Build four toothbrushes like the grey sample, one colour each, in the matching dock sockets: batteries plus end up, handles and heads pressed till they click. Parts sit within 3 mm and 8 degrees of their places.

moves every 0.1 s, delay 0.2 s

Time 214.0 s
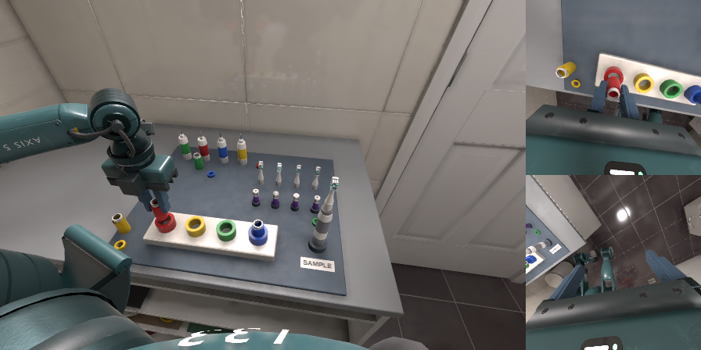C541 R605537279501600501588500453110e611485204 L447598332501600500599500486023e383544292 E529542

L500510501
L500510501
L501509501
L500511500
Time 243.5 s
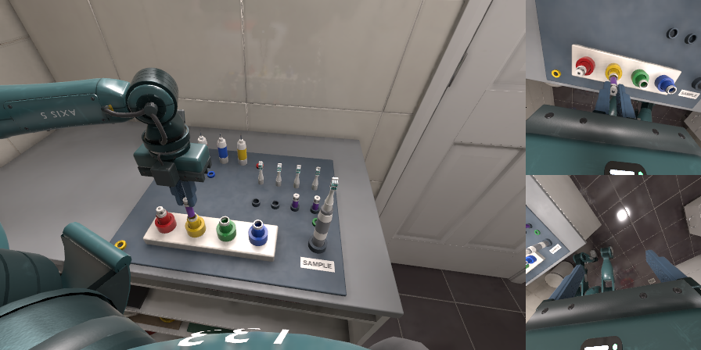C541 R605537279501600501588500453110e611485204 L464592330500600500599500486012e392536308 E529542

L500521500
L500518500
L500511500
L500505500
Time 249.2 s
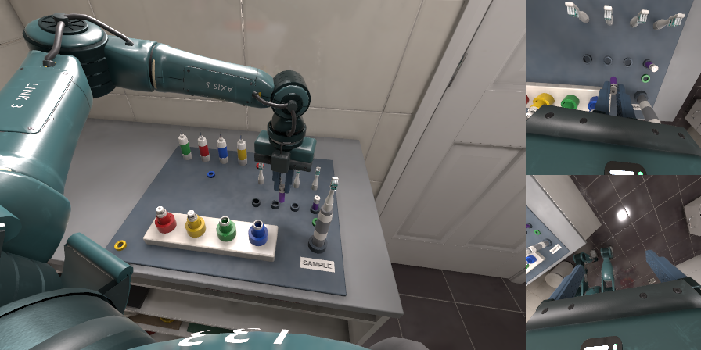C541 R605537279501600501588500453110e611485204 L508594342501600501596500473012e432523334 E529542

L461484478499495501500
L461487478499495500500
L466493480500495500500e466505480
L473500484e474505483
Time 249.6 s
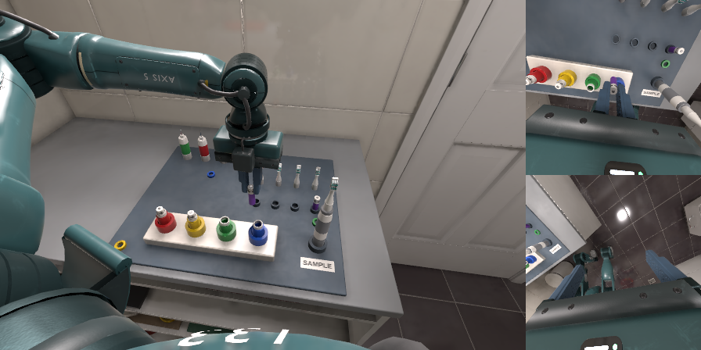C541 R605537279501600501588500453110e611485204 L489585332501600500598499482012e414524326 E529542

L485507491499498501500
L494510497
L499507500
hold
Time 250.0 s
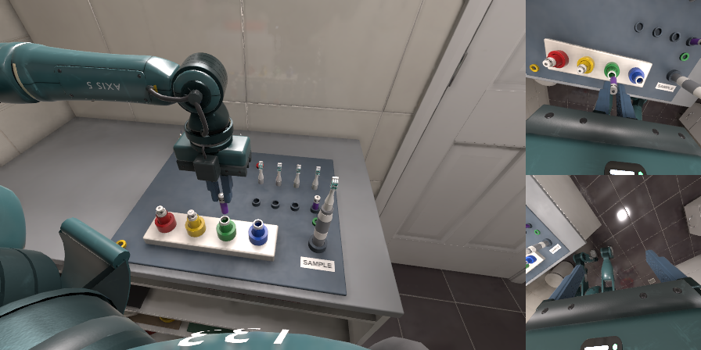C541 R605537279501600501588500453110e611485204 L482587327500600500599500486012e407526321 E529542

L500500500
hold
hold
L500506501
L500512501
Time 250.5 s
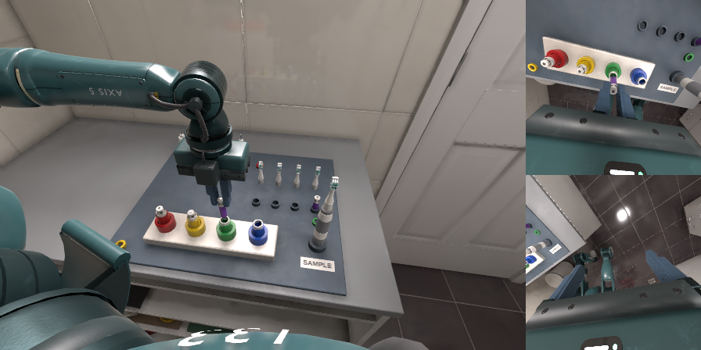C541 R605537279501600501588500453110e611485204 L482587327500600500599500486012e407526321 E529542

L499513500
L500513500
L500517500
L500521500
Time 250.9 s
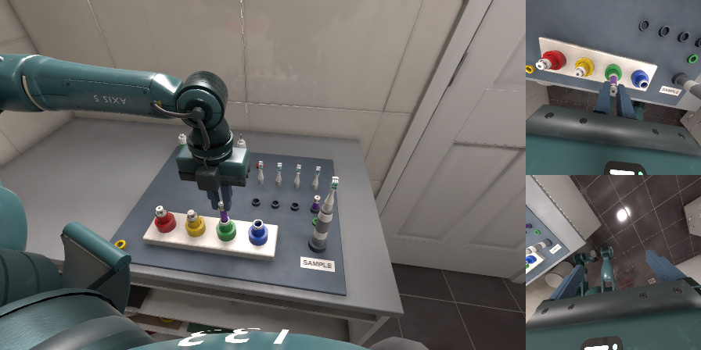C541 R605537279501600501588500453110e611485204 L482592327500600500599500486012e407528322 E529542

L500518500
L500512500
L500505500
hold
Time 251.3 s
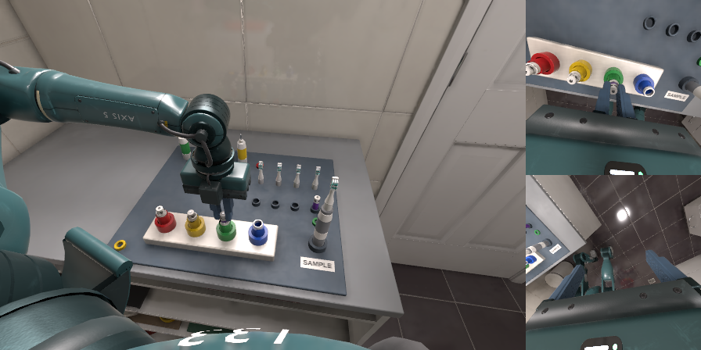C541 R605537279501600501588500453110e611485204 L482600327500600500599500486012e408530323 E529542

hold
L500501500500500500512
hold
hold
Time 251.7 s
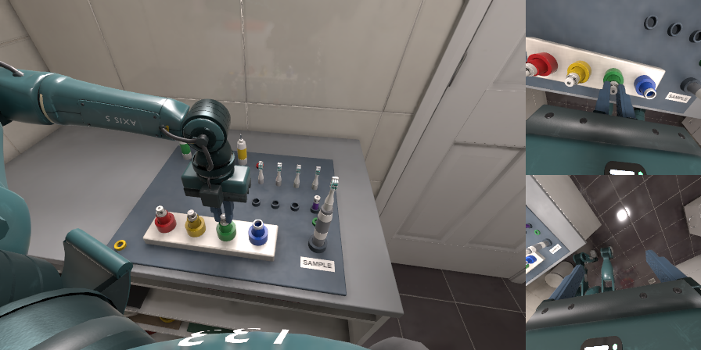C541 R605537279501600501588500453110e611485204 L482600327500600500599500486015e408531323 E529542

hold
L501495500
L502487501500499500500
L511480505500497500504
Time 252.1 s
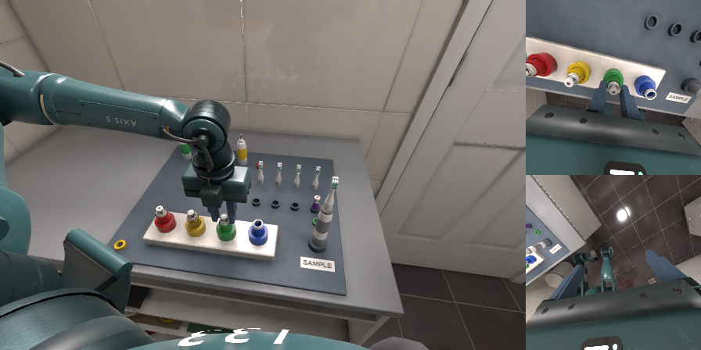C541 R605537279501600501588500453110e611485204 L482599327500600500599500486024e408530323 E529542

L524476510500495500500e522482512
L535477514500493500500
L542482516500492500500
L545488517500491500500
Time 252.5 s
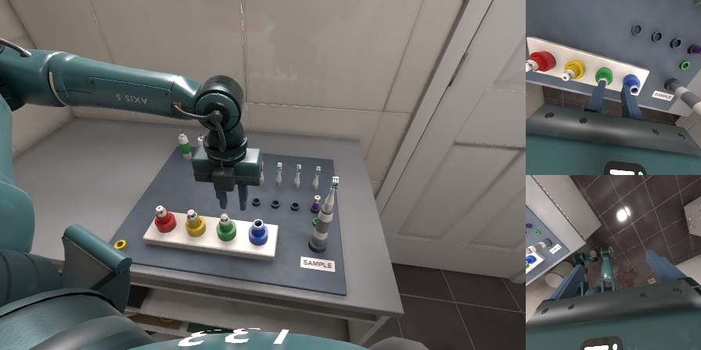C541 R605537279501600501588500453110e611485204 L491590331500600500600500493028e417524328 E529542

L547493519500491500500
L547498519500491500500
L547502519501490499500e547496509
L546509519501490499500e547500507
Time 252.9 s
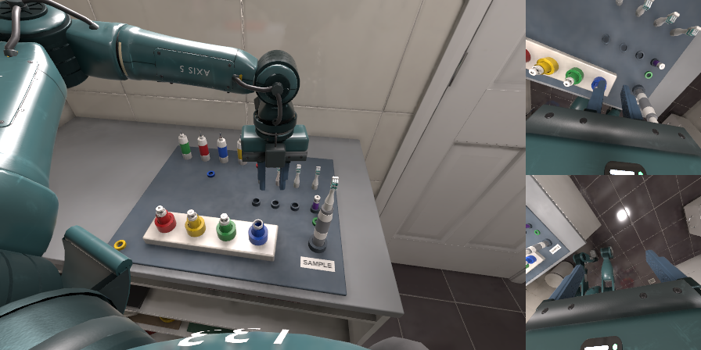C541 R605537279501600501588500453110e611485204 L514587340499600500600501508028e437520335 E529542

L544516518500491499500
L537524515500493500500
L527532511501494500500
L515531507501495499500
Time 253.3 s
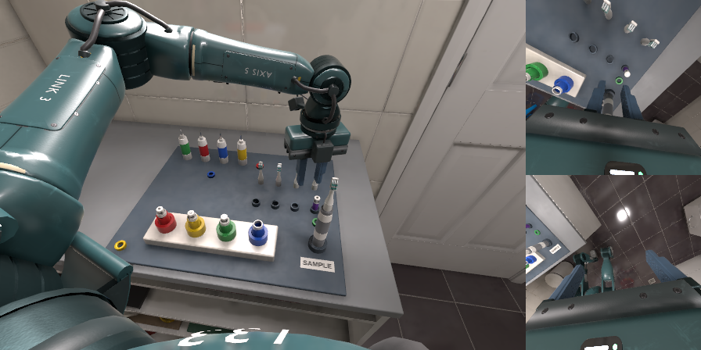C541 R605538279501600501588500453110e611485204 L532595347499600500598501521028e457523337 E529542

L505522504
L500513502
hold
hold
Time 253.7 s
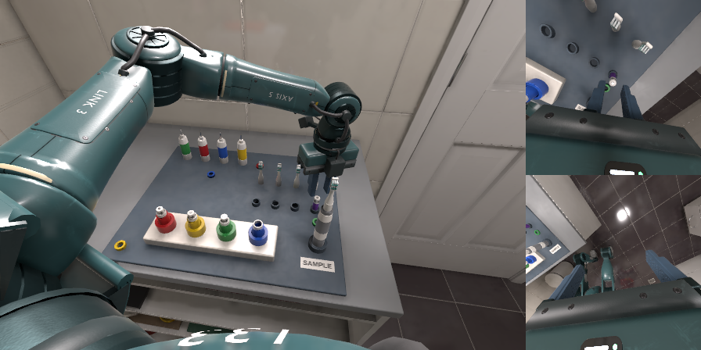C541 R605537279501600501588500453110e611485204 L534604349500600500597500524028e462529338 E529542

hold
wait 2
L500506500
L500513499
L499517499
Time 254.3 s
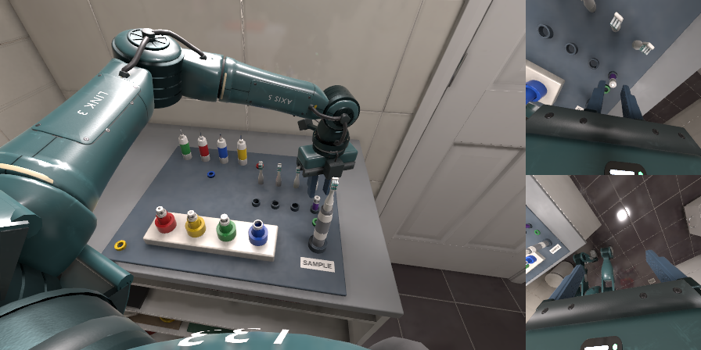C541 R605537279501600501588500453110e611485204 L534604349500600500597500524028e462529338 E529542

L500516500
L500508500
L500499500
L500495500
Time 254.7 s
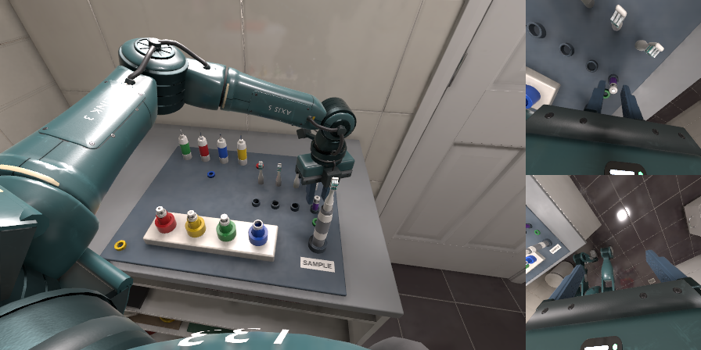C541 R605537279501600501588500453110e611485204 L534611348500600500597500524028e463532338 E529542

hold
hold
L500500500500500500471
hold
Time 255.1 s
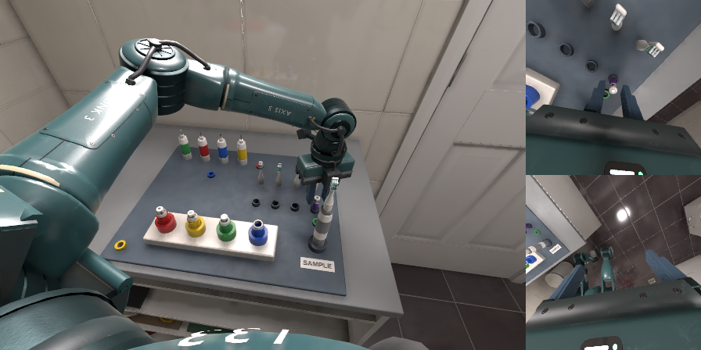C541 R605537279501600501588500453110e611485204 L534609348500600500597500524028e463532338 E529542

hold
hold
hold
hold
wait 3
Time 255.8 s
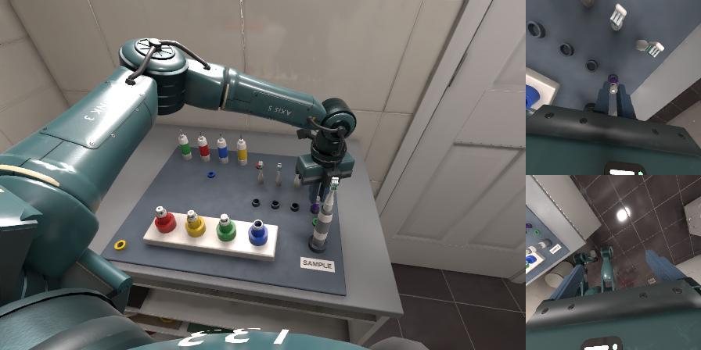C541 R605537279501600501588500453110e611485204 L534609348500600500597500524012e463532338 E529542

hold
L500496500
L500490500
L500482500
L499475499
L494467496500502500500e492481498
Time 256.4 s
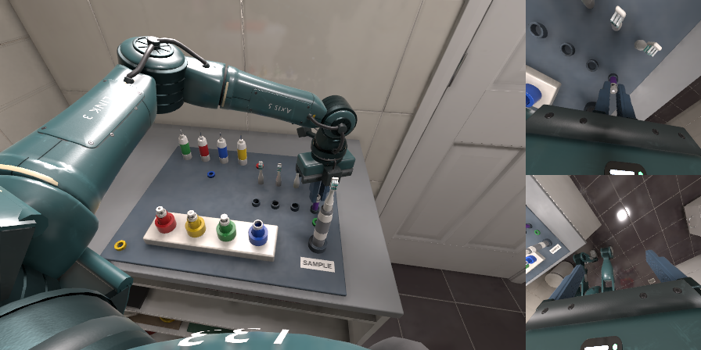C541 R605537279501600501588500453110e611485204 L534605348500600500597500524012e462530338 E529542

L487463491500506500500e484478497
L477467484500509501500e474481497
L469474479500510501500e467484496
L464480476499512500500
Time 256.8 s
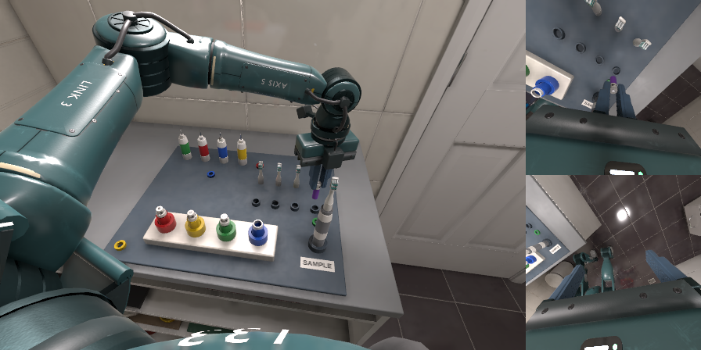C541 R605537279501600501588500453110e611485204 L530592346501600501598499518012e454521337 E529542

L461485474499513500500
L460490473499512501500
L460494473500512501500
L464501476500510501500
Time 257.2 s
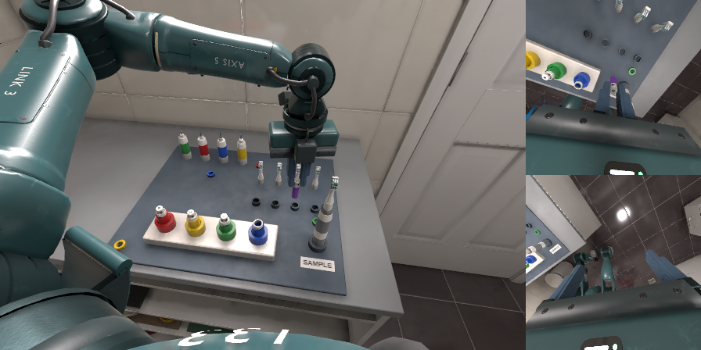C541 R605537279501600501588500453110e611485204 L514583335501600501600499500012e437518334 E529542

L471507480499507501500
L483512488499504501500
L494512496e495504500
L499508499
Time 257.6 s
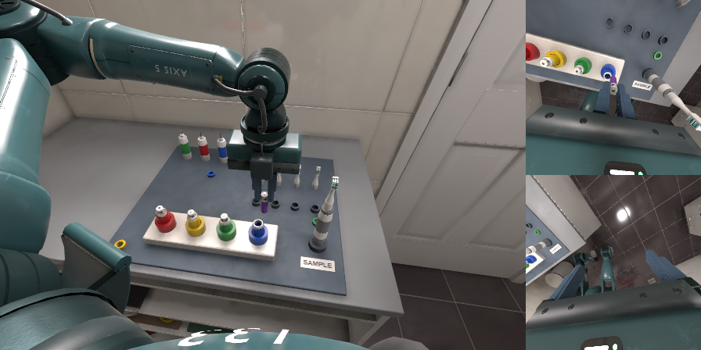C541 R605537279501600501588500453110e611485204 L500584325500600500599500487012e425521331 E529542

hold
hold
hold
hold
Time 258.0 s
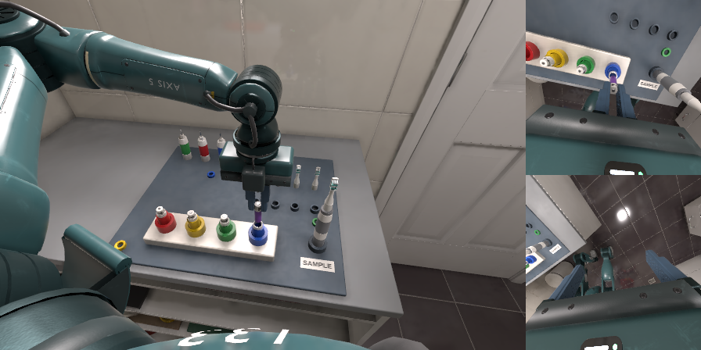C541 R605537279501600501588500453110e611485204 L499588325500600500599500486012e425521331 E529542

L500506501
L500512501
L500513501
L500512500
L500517500
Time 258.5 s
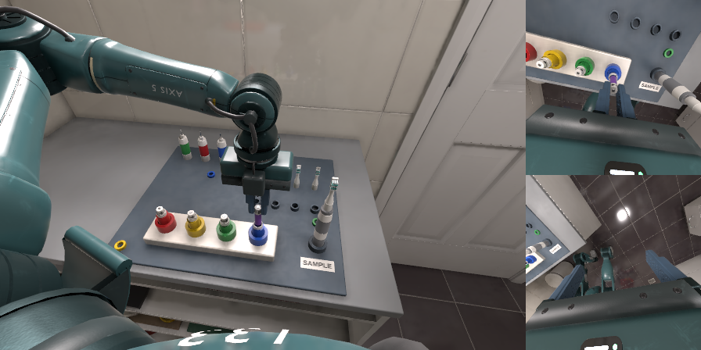C541 R605537279501600501588500453110e611485204 L499592325500600500599501486012e426523332 E529542

L500521500e503505502
L500518500
L500511500
L500506500
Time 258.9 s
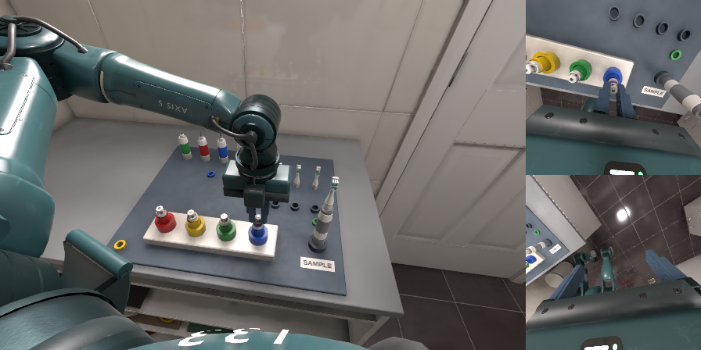C541 R605537279501600501588500453110e611485204 L499599325499600500599501486012e427525333 E529542

hold
hold
L500502500500500500512
hold
hold
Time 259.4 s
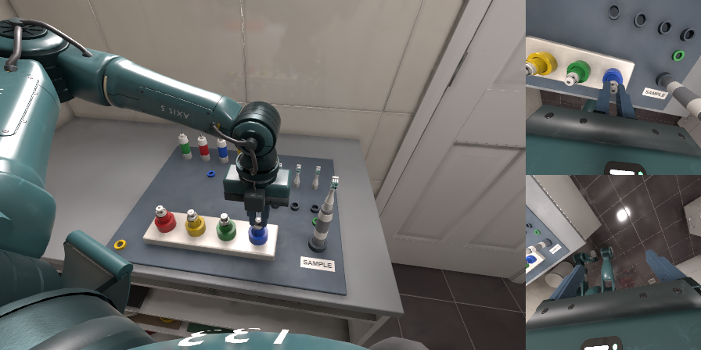C541 R605537279501600501588500453110e611485204 L499600325500600500599501486014e427525333 E529542

hold
L499499501
L498492502
L497484505500500499517
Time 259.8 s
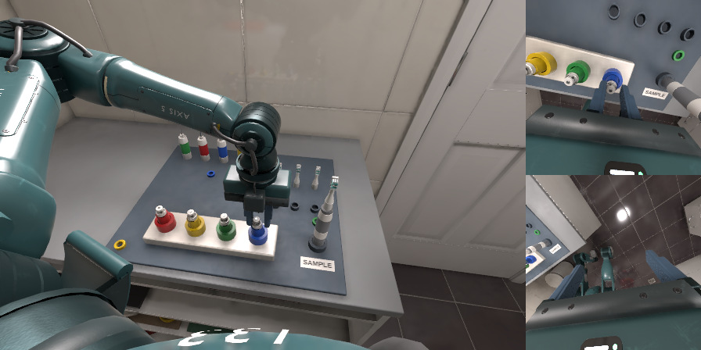C541 R605537279501600501588500453110e611485204 L499600325499600500599501486024e427526333 E529542

L490476514500499499500
L482473524500498500500
L475476533500498500500
L472482538500498500500
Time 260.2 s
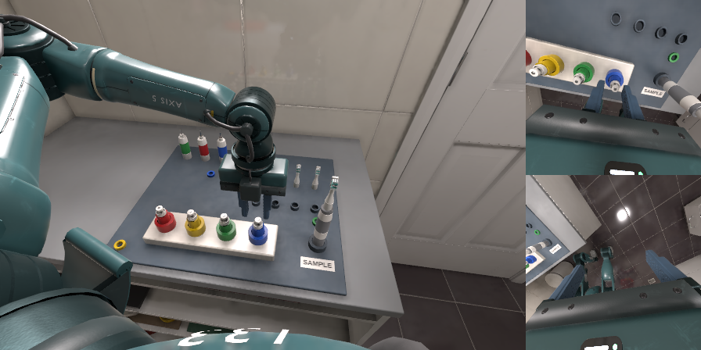C541 R605537279501600501588500453110e611485204 L496592329500600500599500487040e420524330 E529542

L470487540500497501500e479501488
L470489540500497501500e484501490
L469492541500497500500e486503491
L469495542500497500500
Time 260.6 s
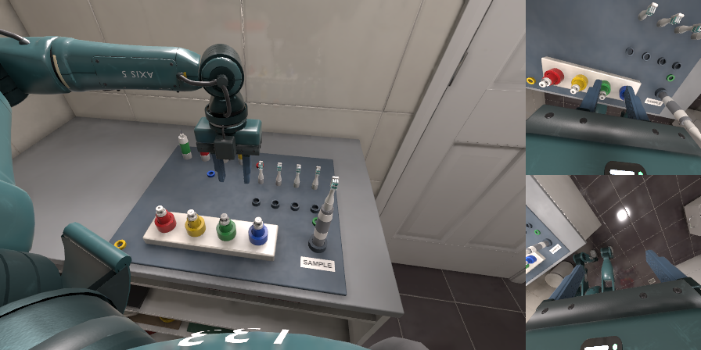C541 R605537279501600501588500453110e611485204 L483585346500600500600500491041e410525324 E529542

L469497542500497500500
L470498542501497501500
L469499542501496501500
L469499542500496500500
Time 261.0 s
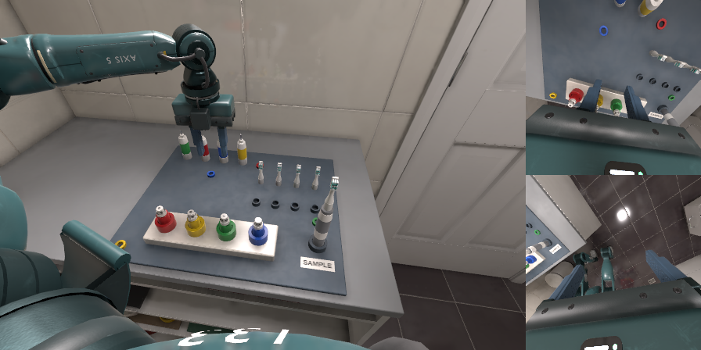C541 R605537279501600501588500453110e611485204 L468582367500600500600500496041e407527322 E529542

L469501542500497500500
L470503542501497500500e510498507
L470505542
L470506541501498501500
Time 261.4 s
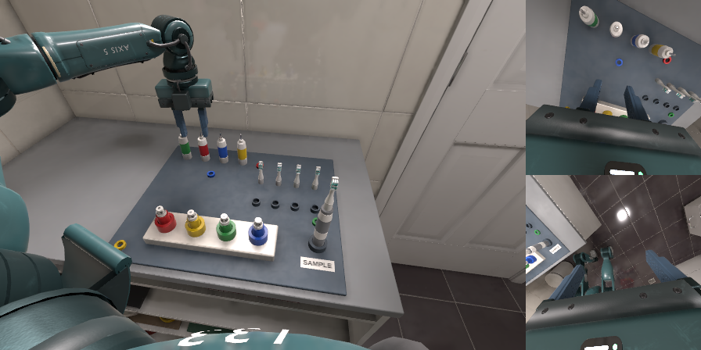C541 R605537279501600501588500453110e611485204 L456583383501600499600499501041e410527324 E529542

L473510537501498501500
L478513532501498500500
L487514520
L496513508
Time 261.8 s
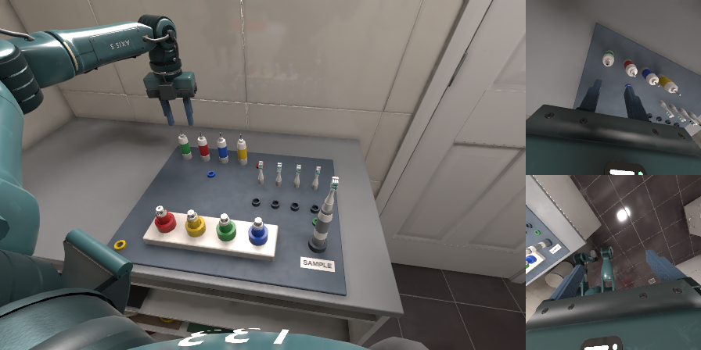C541 R605537279501600501588500453110e611485204 L443586399501600500600499504041e418529329 E529542

L500508502
L501502501500500501500
hold
hold
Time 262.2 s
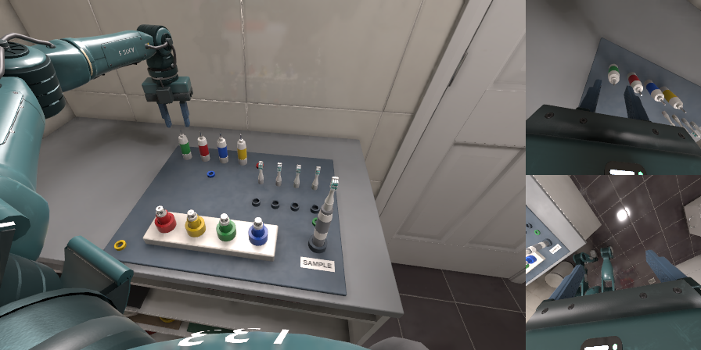C541 R605537279501600501588500453110e611485204 L441590403501600500600499505041e420531331 E529542

hold
L500509500
L501520500
L501530500
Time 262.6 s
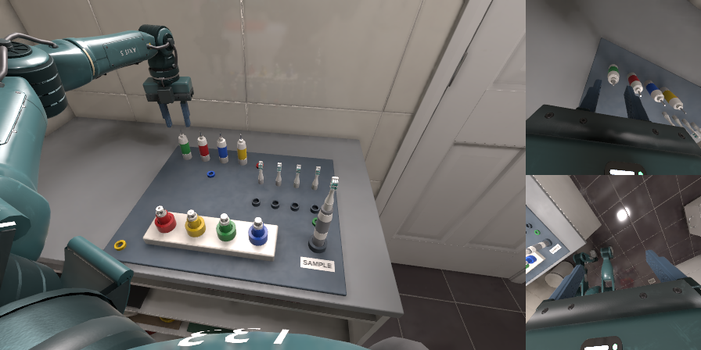C541 R605537279501600501588500453110e611485204 L441592403500600500600500505041e420531331 E529542

L501535500
L500535500
L500529501
L500521500
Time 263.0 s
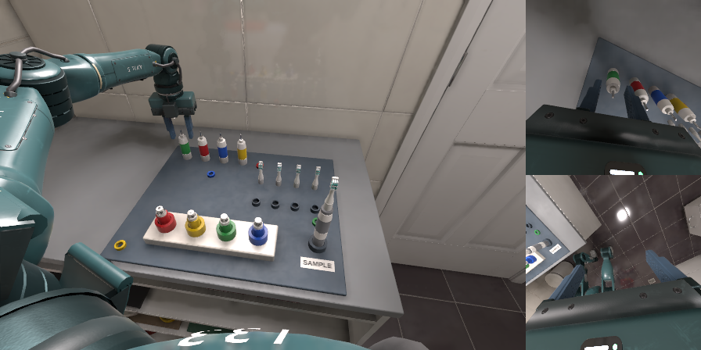C541 R605537279501600501588500453110e611485204 L441606403500600500600500505041e421537332 E529542

L500514500
L500506500
hold
hold
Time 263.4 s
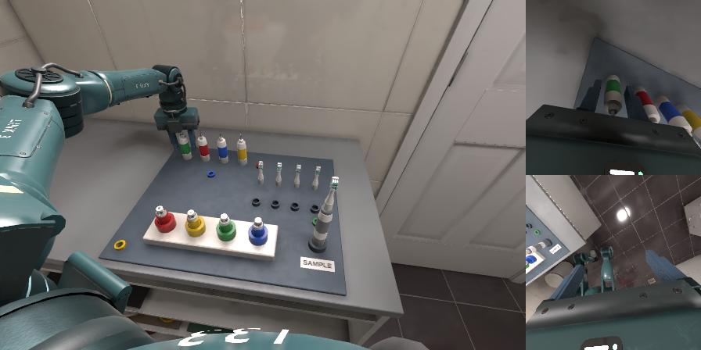C541 R605537279501600501588500453110e611485204 L441613403500600500600500505041e422540332 E529542

L500500500500500500460
hold
hold
hold
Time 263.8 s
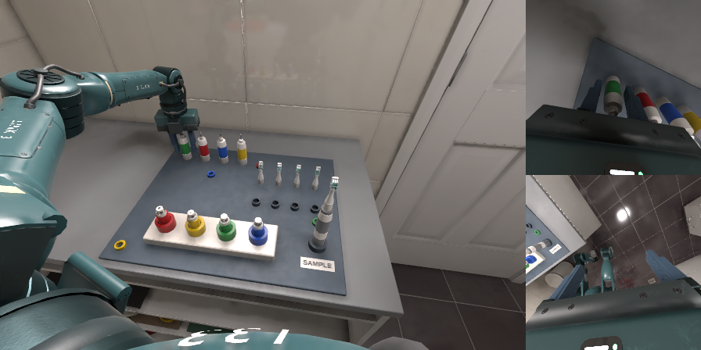C541 R605537279501600501588500453110e611485204 L441613403500600500600500505031e422540332 E529542

hold
hold
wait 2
L500495500
L500489500
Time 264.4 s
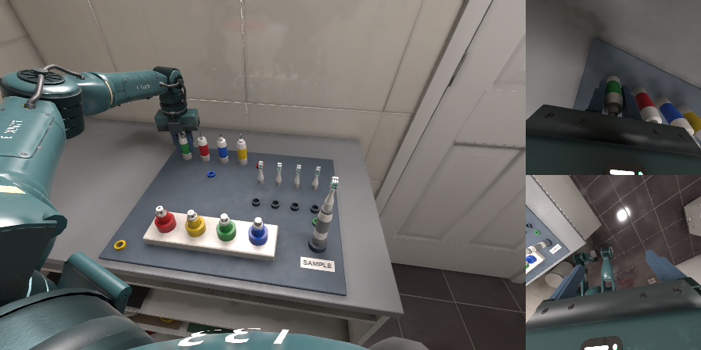C541 R605537279501600501588500453110e611485204 L441613403500600500600500505026e422540332 E529542

Re500500501 L501483499e496489498
L503480495
L508476483
L514474471
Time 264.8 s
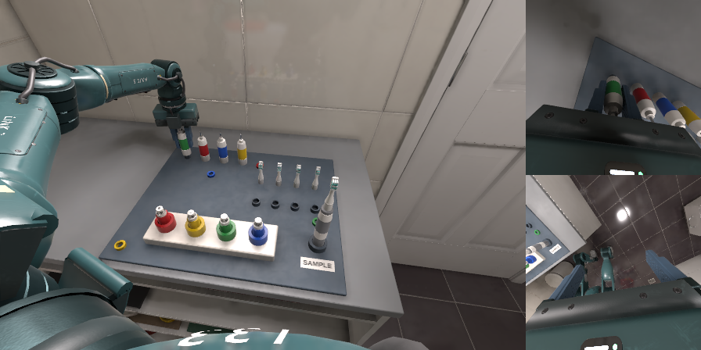C541 R605537279501600501588500453110e611485204 L442606402500600500600500505026e420536331 E529542

L519474463
L522478459
L523482456
L524484455
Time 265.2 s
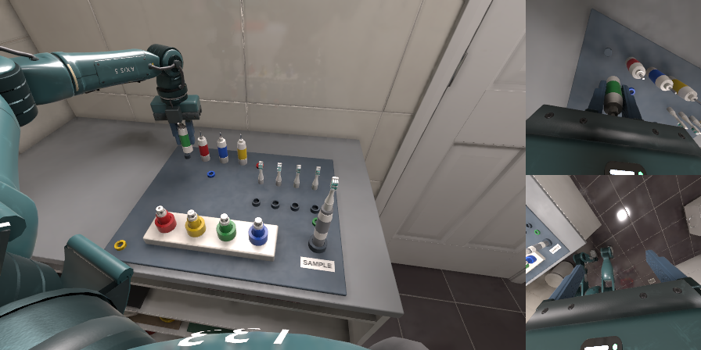C541 R605537279501600501588500453110e611485204 L451594385500600501600500505026e409531324 E529542

L525485454
L524486455
L524488455e493495493
L524490454
